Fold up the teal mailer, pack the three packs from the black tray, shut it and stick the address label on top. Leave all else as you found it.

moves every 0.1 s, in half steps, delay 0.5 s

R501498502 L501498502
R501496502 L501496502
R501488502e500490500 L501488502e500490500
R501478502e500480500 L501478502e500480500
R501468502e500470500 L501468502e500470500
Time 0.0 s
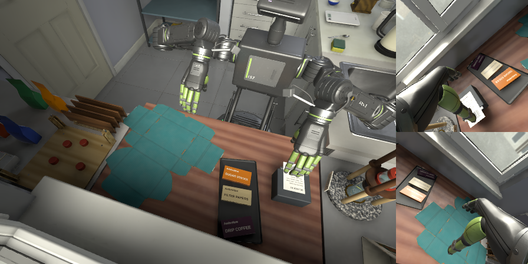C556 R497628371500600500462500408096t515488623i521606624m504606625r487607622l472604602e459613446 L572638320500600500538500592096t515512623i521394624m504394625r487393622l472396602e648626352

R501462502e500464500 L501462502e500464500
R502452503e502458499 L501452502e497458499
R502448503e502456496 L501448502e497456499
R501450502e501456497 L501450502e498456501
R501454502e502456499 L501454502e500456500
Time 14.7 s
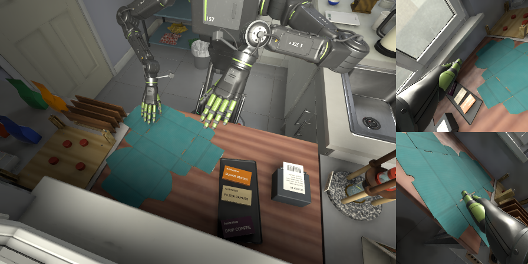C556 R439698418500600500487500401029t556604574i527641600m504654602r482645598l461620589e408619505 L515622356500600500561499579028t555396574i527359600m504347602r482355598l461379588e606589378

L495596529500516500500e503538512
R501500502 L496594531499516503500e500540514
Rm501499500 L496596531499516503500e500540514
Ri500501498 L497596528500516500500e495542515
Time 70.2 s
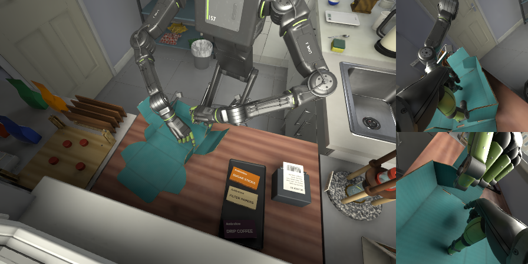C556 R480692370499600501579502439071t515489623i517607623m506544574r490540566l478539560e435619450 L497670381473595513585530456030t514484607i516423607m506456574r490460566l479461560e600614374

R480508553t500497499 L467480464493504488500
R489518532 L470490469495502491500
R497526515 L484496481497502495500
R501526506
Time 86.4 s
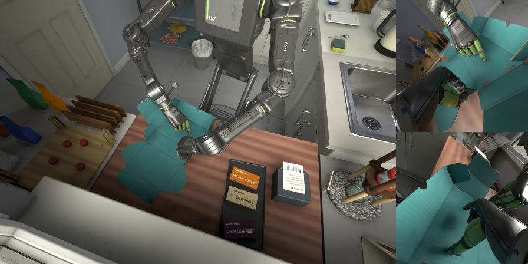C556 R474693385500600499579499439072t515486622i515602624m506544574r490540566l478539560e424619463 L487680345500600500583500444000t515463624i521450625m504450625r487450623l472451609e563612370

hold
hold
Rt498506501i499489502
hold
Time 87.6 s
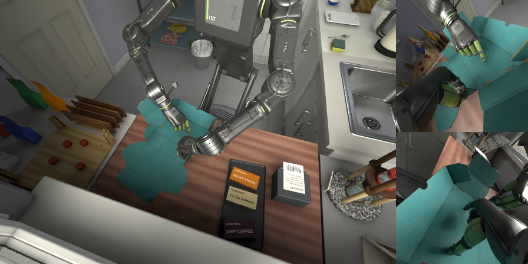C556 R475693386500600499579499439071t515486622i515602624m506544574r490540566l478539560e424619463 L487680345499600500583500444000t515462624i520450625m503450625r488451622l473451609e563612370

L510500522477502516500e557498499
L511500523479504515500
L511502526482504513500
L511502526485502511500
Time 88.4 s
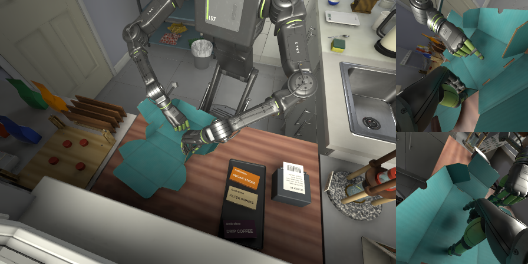C556 R474692385501600499579499439071t515487622i515601625m506544574r490540566l478539560e424620464 L489679348482595474582500442000t515462624i521450625m503450625r488451622l473451609e584612369

Ri499491502 L512512532498504501500
L512516532502504499500
L511520531502504499500
L511524531503504498500
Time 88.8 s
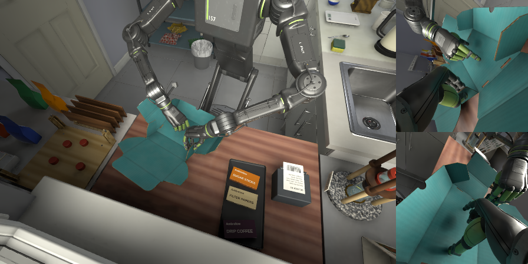C556 R474692386501600499579499439070t515487622i516600625m506544574r490540566l478539560e424620464 L490679352475591466580500441000t514462624i521450625m503450625r488451621l473451609e590613370

L511530531505506497500
Ri499493501 L511536531t506465481i498522489m502510495r500504498
Rt500504501 L511540531504504495500
L509544527504506495500
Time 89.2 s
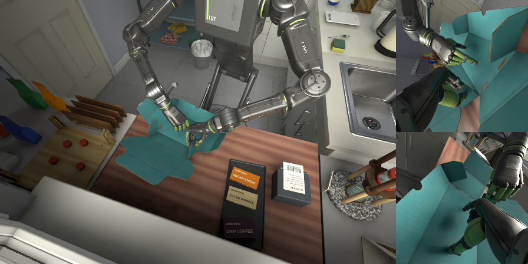C556 R475692386501600499580498439067t515489622i516598626m506544574r490540566l478539560e424620464 L492680357472589464579500439000t515461623i521448625m503450625r488451621l473451609e592613371

L506544522
Rt502503501 L505540516
Rt502504501
Rt503503501
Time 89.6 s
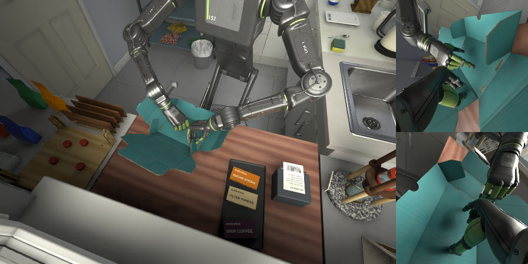C556 R475692386501600499580498439067t514489622i515598626m506544574r490540566l478539560e424620464 L493681360471589464578500438000t513461623i521447626m503450625r488452621l472451609e594614372

hold
Rt504503500i501494501
hold
hold
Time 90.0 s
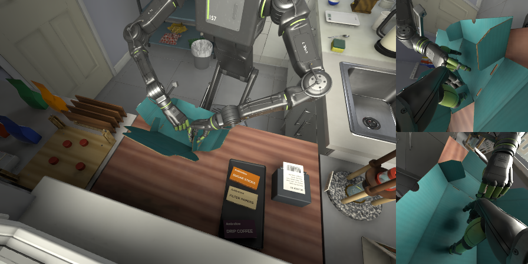C556 R475692386501600498580499439066t513489622i514598626m506544574r490540566l478539560e424620464 L494683362471589464578500437000t513461623i521446626m504452625r488454620l472451609e594615372

Rt504503501i501493502
hold
Rt505503501
Ri501494501
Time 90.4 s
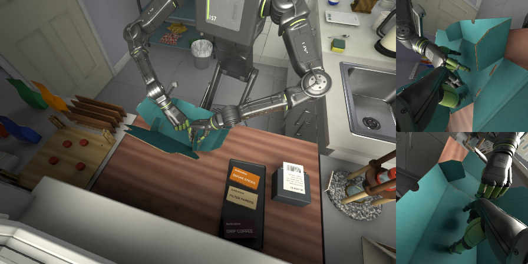C556 R475692386501600498580499439067t514489622i515598625m506544574r490540566l478539560e424620464 L494683362471589464578499437000t513461623i521447626m504452624r488454620l472451609e594615372

hold
Ri501495501 L499528505
hold
Rt505503501
hold
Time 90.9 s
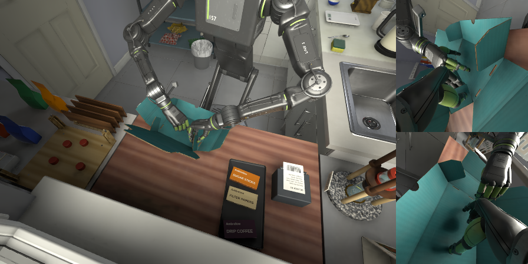C556 R475692385500600498580499440066t515489623i516598626m506544574r490540566l478539560e424620464 L494683362471589464578499437000t514461623i521447626m504452624r488454620l472451609e594615372

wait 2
Ri500495501
hold
Rt505502501
hold
Rt506502501i500496501
hold
Rt505503500
hold
Ri500497500
Rt506503501i501497500
Rt505503501i500497500
Rt504503501
Ri500496501
hold
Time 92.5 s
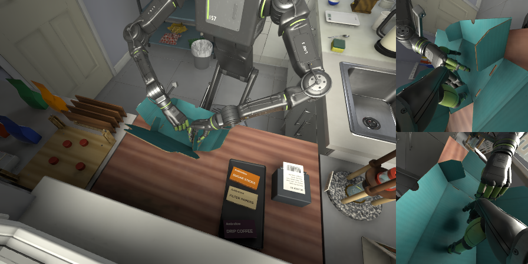C556 R475692386500600498580499440067t516489622i515598626m506544574r490540566l478539560e424620464 L494683362471589464578499437000t514461623i521447626m504452624r488454620l472451609e594615372

Rt503502500i500495501
Ri501494501
Ri501493502
Rt505503501
Rt504503501
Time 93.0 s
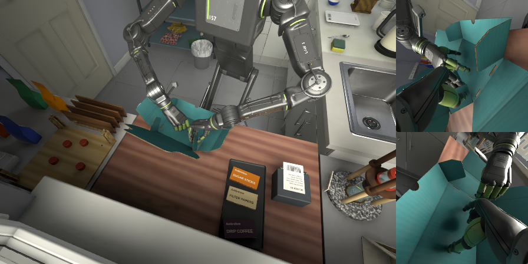C556 R475692386500600498580499440067t516489622i515598625m506544574r490540566l478539560e424620463 L494683362471589464578499437000t514461623i521447626m504452624r488454620l472451609e594615372

Rt503504501
Rt502503501
hold
Rt502503500
Ri500495501
hold
Rt503504501
Rt502504501
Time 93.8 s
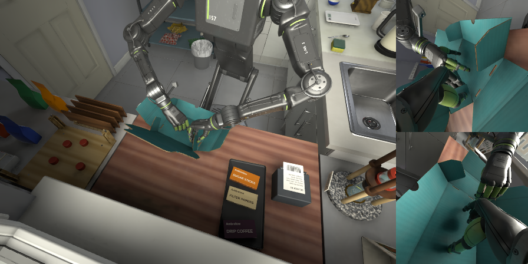C556 R475692386501600498580498439067t516489623i515598626m506544574r490540566l478539560e424620463 L494683362471589464578499437000t514461623i521447626m504452624r488454620l472451609e594615372

Ri501495501
Ri501496501
hold
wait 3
Ri501496501
